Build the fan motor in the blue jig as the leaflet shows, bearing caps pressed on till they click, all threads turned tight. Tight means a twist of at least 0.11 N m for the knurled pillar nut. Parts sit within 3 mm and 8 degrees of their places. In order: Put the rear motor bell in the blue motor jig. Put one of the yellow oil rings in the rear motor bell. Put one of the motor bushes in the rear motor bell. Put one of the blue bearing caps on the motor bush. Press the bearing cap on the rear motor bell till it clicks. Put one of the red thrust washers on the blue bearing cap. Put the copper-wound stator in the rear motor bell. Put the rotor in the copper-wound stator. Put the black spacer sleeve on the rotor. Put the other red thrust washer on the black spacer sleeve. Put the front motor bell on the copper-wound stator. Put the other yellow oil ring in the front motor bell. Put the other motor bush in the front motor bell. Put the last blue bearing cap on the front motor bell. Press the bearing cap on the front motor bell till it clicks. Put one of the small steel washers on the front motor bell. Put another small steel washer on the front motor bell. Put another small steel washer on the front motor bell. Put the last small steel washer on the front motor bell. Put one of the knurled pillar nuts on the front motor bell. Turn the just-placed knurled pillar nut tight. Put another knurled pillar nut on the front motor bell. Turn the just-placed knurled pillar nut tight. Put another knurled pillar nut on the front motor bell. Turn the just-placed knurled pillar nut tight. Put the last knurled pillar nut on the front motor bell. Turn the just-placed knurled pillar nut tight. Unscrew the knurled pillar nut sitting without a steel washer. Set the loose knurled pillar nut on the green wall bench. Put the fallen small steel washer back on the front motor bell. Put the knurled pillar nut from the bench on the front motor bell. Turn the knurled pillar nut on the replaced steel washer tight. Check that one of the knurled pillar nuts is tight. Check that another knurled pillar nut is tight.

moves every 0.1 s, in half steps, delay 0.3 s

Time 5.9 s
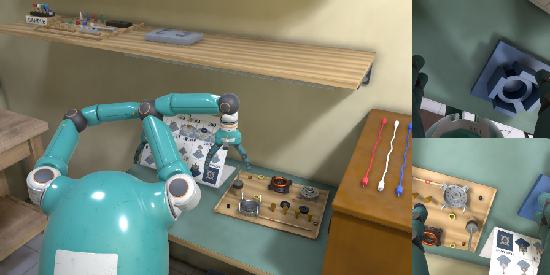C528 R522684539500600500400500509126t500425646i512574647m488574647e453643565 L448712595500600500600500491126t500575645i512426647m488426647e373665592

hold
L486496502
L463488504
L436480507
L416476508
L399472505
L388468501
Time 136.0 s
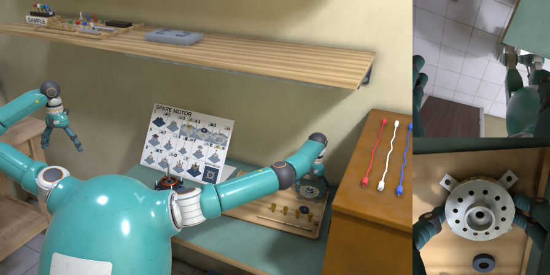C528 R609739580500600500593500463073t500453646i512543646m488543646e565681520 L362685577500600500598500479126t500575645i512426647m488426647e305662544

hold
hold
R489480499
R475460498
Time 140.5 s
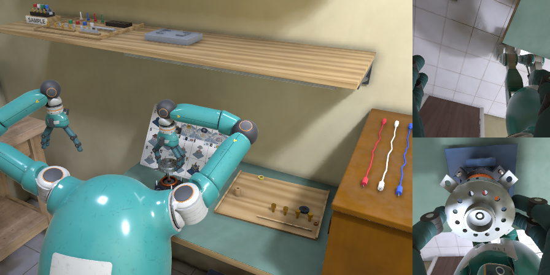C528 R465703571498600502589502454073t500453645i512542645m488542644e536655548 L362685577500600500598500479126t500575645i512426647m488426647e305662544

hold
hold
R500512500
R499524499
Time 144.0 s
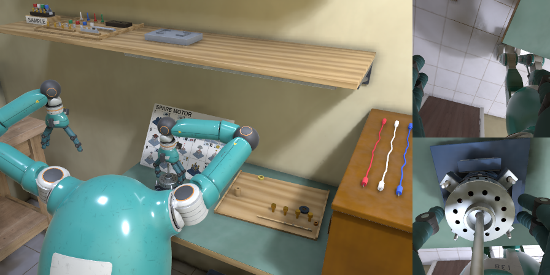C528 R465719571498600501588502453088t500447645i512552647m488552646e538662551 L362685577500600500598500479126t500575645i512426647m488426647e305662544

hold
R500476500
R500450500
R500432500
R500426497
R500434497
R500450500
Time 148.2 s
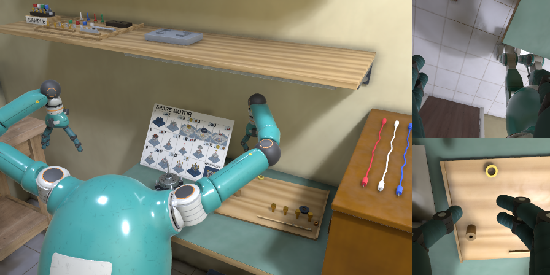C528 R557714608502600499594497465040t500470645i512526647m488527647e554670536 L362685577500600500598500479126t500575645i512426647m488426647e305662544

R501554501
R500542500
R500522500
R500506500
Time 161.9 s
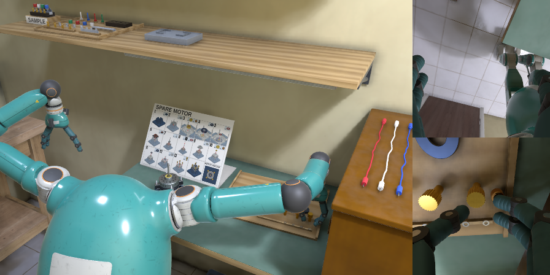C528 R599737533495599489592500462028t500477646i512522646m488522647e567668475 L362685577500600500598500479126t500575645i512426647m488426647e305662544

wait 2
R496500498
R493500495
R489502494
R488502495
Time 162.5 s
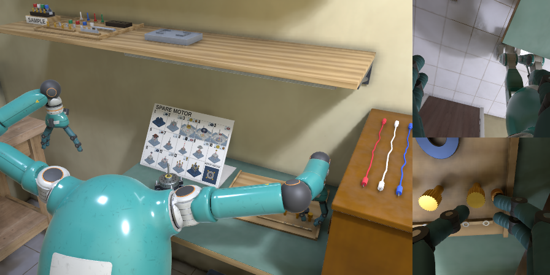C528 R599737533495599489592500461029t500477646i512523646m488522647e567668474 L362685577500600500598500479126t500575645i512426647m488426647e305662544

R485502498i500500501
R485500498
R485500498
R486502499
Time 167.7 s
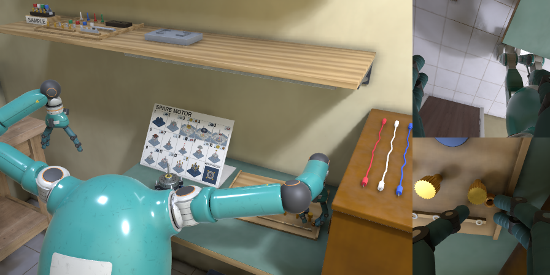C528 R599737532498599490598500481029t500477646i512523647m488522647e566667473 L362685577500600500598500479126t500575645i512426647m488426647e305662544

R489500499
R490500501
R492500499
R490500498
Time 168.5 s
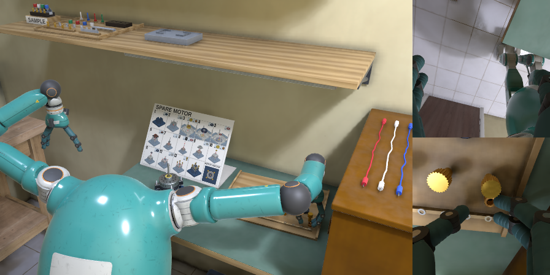C528 R595737531498599490598500481029t500477646i512523647m488522647e566667470 L362685577500600500598500479126t500575645i512426647m488426647e305662544

R508458503509516492500
R511480504510520491500
R512516505510522491500
R510522502507514493500
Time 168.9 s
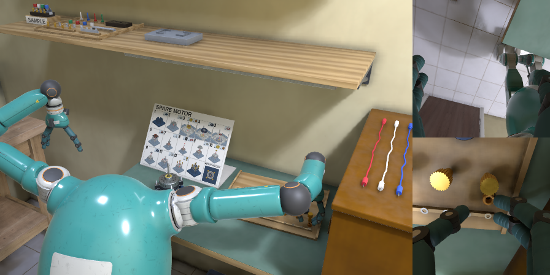C528 R597732532501600495596497474028t500477646i512522647m488522647e565666468 L362685577500600500598500479126t500575645i512426647m488426647e305662544

hold
hold
hold
R500502500
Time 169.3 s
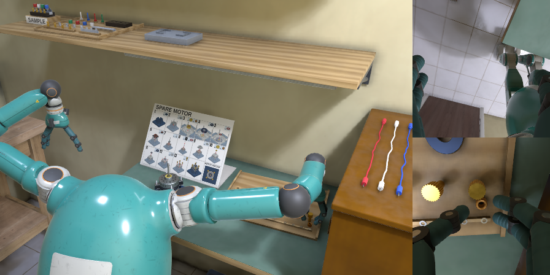C528 R598735532505600498594495466028t500477646i512522647m488521647e564666466 L362685577500600500598500479126t500575645i512426647m488426647e305662544

R499506501
R499510501
R500512500
R500512500
R500512500
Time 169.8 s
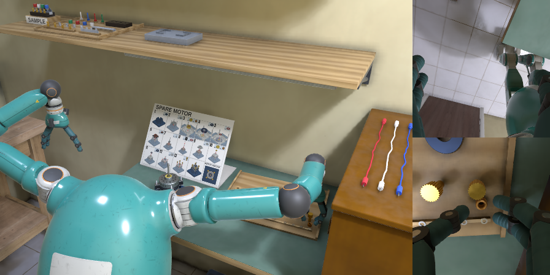C528 R598736532505600498594495466028t500477646i512522647m488521647e564666467 L362685577500600500598500479126t500575645i512426647m488426647e305662544

R500512500
R500512500
R500510500
R500500500
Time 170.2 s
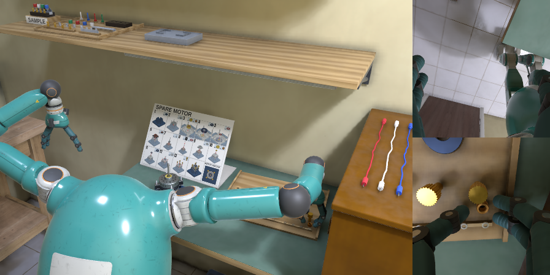C528 R598739532505600498594495466028t500477646i512522647m488521647e564666467 L362685577500600500598500479126t500575645i512426647m488426647e305662544

hold
hold
hold
hold
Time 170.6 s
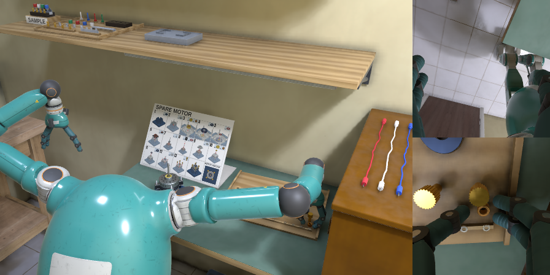C528 R598740532504600499594495466028t500477646i512522647m488521647e564666467 L362685577500600500598500479126t500575645i512426647m488426647e305662544

hold
Rt500503500i500497500m500497500
Rt500505500i500494500m500495500
Rt500505500m500495500
Rt500505500i500494500m500495500
Rt500505500i500494500m500495500
Rt500505500i500494500m500495500
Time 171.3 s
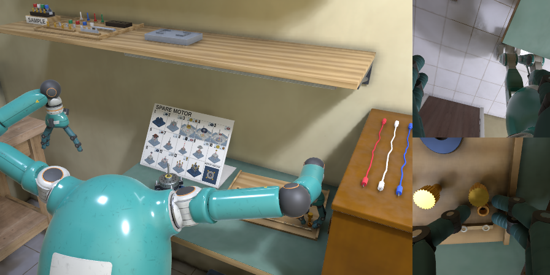C528 R598740532505600498594495466019t500481646i512517647m488517647e564666467 L362685577500600500598500479126t500575645i512426647m488426647e305662544

Rt500505500i500494500m500495500
Rt500505500i500494500m500495500
Rt500501500i500498500m500494500
Rt500503499i500497499m500498499
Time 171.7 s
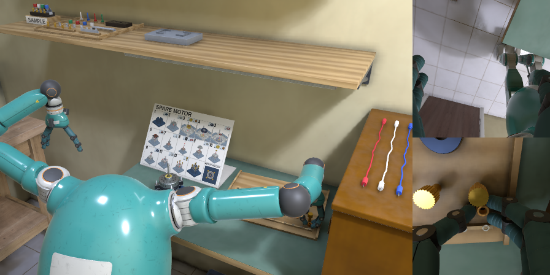C528 R598740532505600498594495466009t500486646i512512647m488513647e564666467 L362685577500600500598500479126t500575645i512426647m488426647e305662544

Rt500506497i500494497m500496498
Rt500507497
Ri500495498
hold
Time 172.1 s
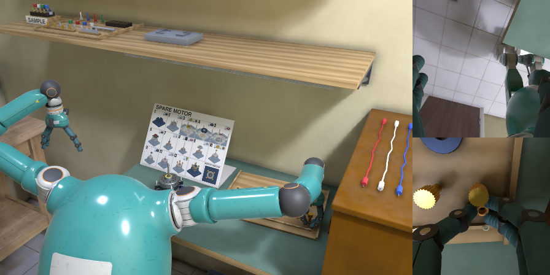C528 R598739532505600498594495466006t500487646i512509647m488510647e564666467 L362685577500600500598500479126t500575645i512426647m488426647e305662544

Rm500496498
hold
hold
R499476501t500507497i500495498
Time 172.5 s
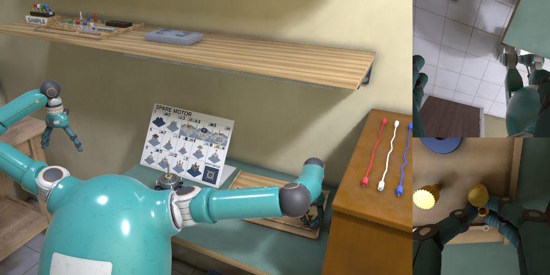C528 R598740532505600498594495466005t500488646i512509647m488510647e564666467 L362685577500600500598500479126t500575645i512426647m488426647e305662544

R494452505500502500500
R478444517
R460452533
R440456547500502500500
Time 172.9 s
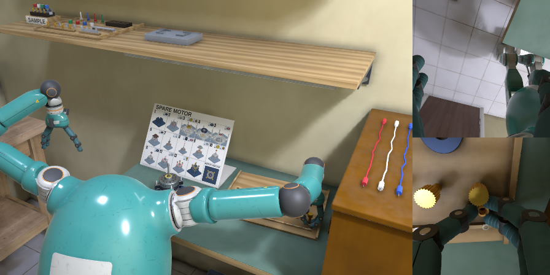C528 R597735533505600498594495465005t500488645i512509647m488510647e564666467 L362685577500600500598500479126t500575645i512426647m488426647e305662544

R424456556
R413456558500502500500
R407458561500504500500
R403460559
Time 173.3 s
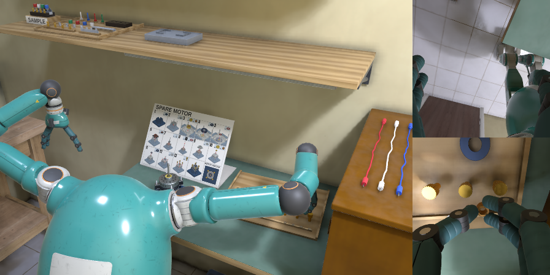C528 R588725540505600499593495464005t500488645i512509647m488510647e565665470 L362685577500600500598500479126t500575645i512426647m488426647e305662544

R397462556500502503500
R396464552500504503500
R394464549500504500500
R392466544
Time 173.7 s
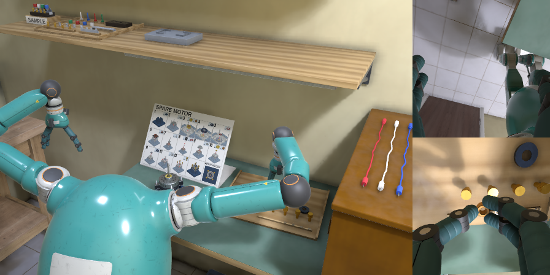C528 R564715554505600498593495462005t500488645i512509647m488510647e567665482 L362685577500600500598500479126t500575645i512426647m488426647e305662544

R391468540500504500500e492488579
R390468536e487484581
R386466534501504501500
R386472529
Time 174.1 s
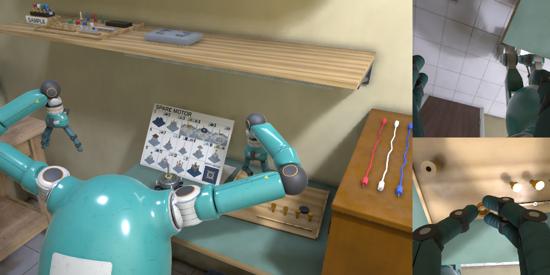C528 R541708564505600498591494460005t500488645i512509647m488510647e567665499 L362685577500600500598500479126t500575645i512426647m488426647e305662544

R385472524
R383472521500504500500e455474588
R383474516
R382474511501504501500
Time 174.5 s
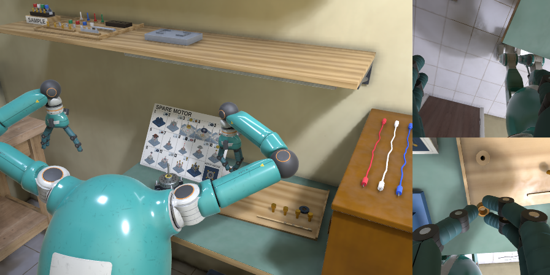C528 R519702569505600498591495458005t500488645i512509647m488510647e562662518 L362685577500600500598500479126t500575645i512426647m488426647e305662544

R382476508
R386480504500502503500
R394486501499504501500e433468554
R408492496e438474544
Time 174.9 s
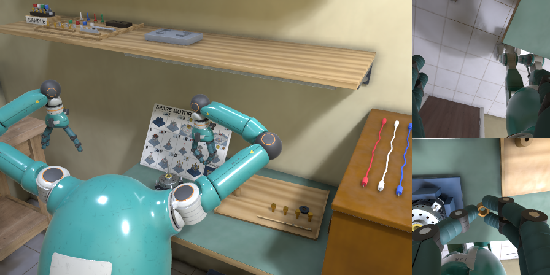C528 R493696572505600498590495456005t500488645i512509647m488510647e549656536 L362685577500600500598500479126t500575645i512426647m488426647e305662544

R422496494501502501500e447484536
R442506495e460494527
R459512496e469496519
R480512499
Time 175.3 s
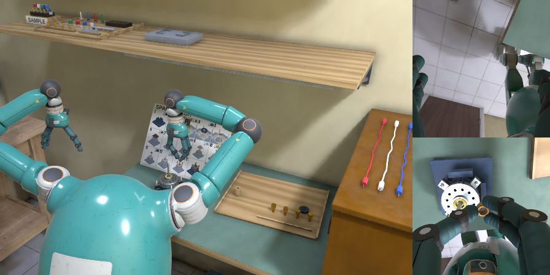C528 R470694572505600497589495454005t500488645i512509647m488510647e535651547 L362685577500600500598500479126t500575645i512426647m488426647e305662544

R493504501
hold
hold
hold
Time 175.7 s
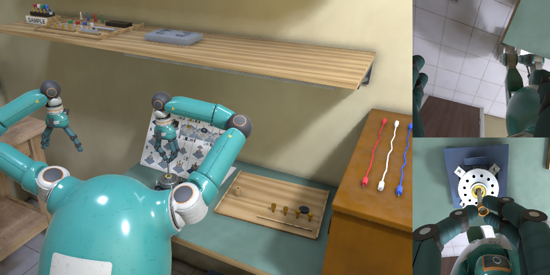C528 R464696572504600498589495454005t500488645i512509647m488510647e531650550 L362685577500600500598500479126t500575645i512426647m488426647e305662544

R500504500
R499508499
R500510500
R500510500
R500510500
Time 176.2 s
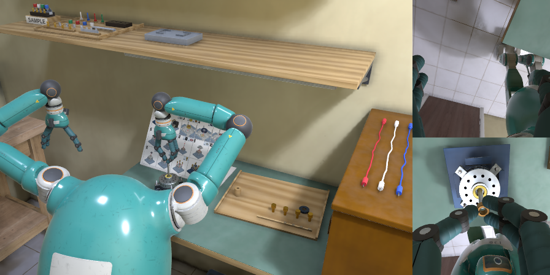C528 R464696572504600498589495454005t500488645i512509647m488510647e531651550 L362685577500600500598500479126t500575645i512426647m488426647e305662544

R500508500
R500508500
R500510500
hold
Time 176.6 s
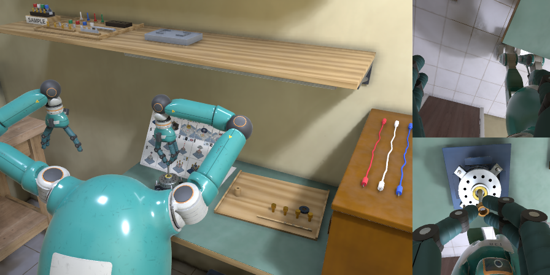C528 R464699572504600498589495454005t500488645i512509647m488510647e531652550 L362685577500600500598500479126t500575645i512426647m488426647e305662544

hold
hold
R499514501
R499528501
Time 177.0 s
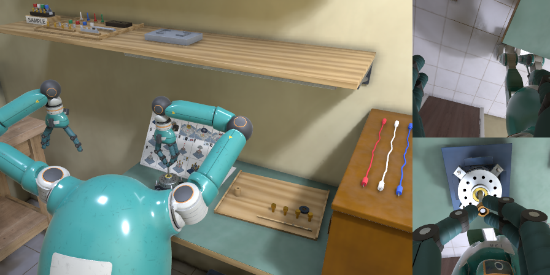C528 R464700572504600498589495454005t500488645i512509647m488510647e532652550 L362685577500600500598500479126t500575645i512426647m488426647e305662544

R500534500
R500532500
R500532500
R500530500
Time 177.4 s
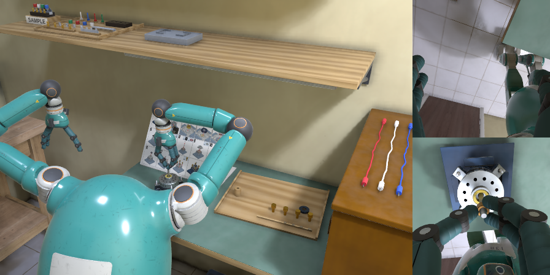C528 R464704572504600498589495454005t500488645i512509647m488510647e532654551 L362685577500600500598500479126t500575645i512426647m488426647e305662544

R499524501
R499518499t500505498
Rt500502499i500498499m500499499
R500502500t500499500i500501500m500501500
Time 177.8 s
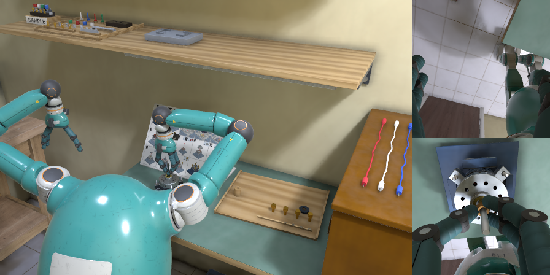C528 R464711572504600498589495454005t500488645i512509647m488510647e533658552 L362685577500600500598500479126t500575645i512426647m488426647e305662544

Rt500498500i500502500m500502500
Rt500496500i500503500m500503500
Rt500495500i500504500m500504500
Rt500494500i500507500m500506500
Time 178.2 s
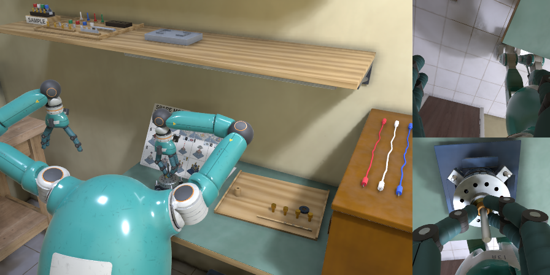C528 R464712571504600498589495454008t500487645i512511647m488512647e533658552 L362685577500600500598500479126t500575645i512426647m488426647e305662544

Rt500497500i500506499m500504500
hold
Ri500501500
hold
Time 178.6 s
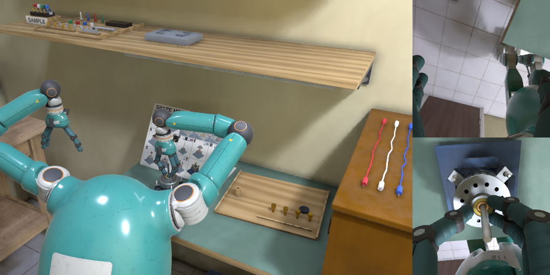C528 R464712572504600498589495454020t500481645i512517647m488517647e533658553 L362685577500600500598500479126t500575645i512426647m488426647e305662544

hold
R500476500
R500450500
R500442500e492468488
R500452500
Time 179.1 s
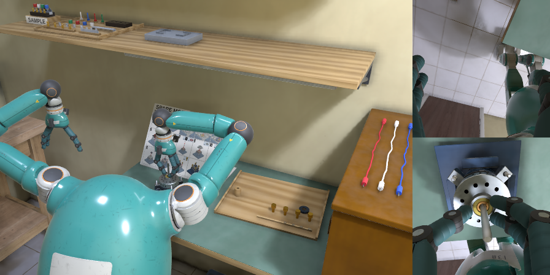C528 R464710572504600498589495454020t500481645i512518647m488518647e533657552 L362685577500600500598500479126t500575645i512426647m488426647e305662544

R501472499
hold
R500500500
hold
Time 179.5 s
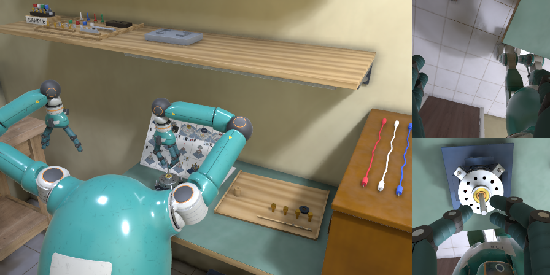C528 R464700572504600498589495454020t500481645i512518647m488518647e532652550 L362685577500600500598500479126t500575645i512426647m488426647e305662544

Rm500501500
Rt500492503i500508502m500508502
Rt500474506i500526505m500526505
Rt500459503i500542502m500544502
Rt500455497i500544497m500543498
Rt500468494i500532495m500532495
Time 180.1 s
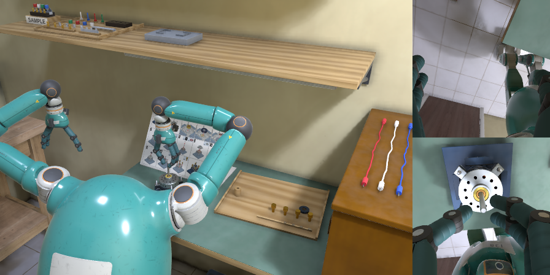C528 R464700572504600498589495454039t500471649i512527650m488527650e531652550 L362685577500600500598500479126t500575645i512426647m488426647e305662544

hold
hold
hold
hold
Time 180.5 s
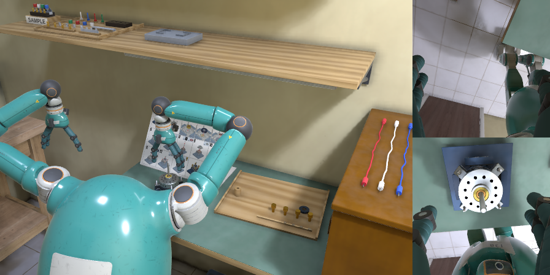C528 R464700572504600498589495454124t500429647i512570648m488570648e531652550 L362685577500600500598500479126t500575645i512426647m488426647e305662544

R520488501t500505501i500497500m500496500
R541478501t500513500i500489499m500488499
R568482501m500489499
R592496501t500509499i500490499m500490499
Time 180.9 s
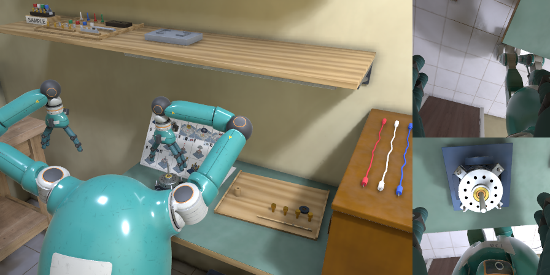C528 R465699572504600498589495454126t500426645i512572647m488573647e533652550 L362685577500600500598500479126t500575645i512426647m488426647e305662544

R608510501t500506500i500489500m500488500
R618518500500500500500t500505500i500488500m500487500e577524427
R619524499t500505500i500488500m500488500e570524422
R619526496t500506499i500488497m500488495e563528420
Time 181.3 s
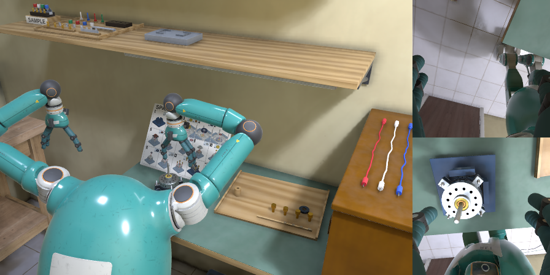C528 R481697572504600498589496454104t500439645i512560646m488559646e546656540 L362685577500600500598500479126t500575645i512426647m488426647e305662544

R617530493500500500500t500508500i500488492m500488491e555526417
R617530493t500508500i500487486m500487485
R615532491t500509498i500493492m500495494
R617534487500500500500t500509494i500496493m500496493
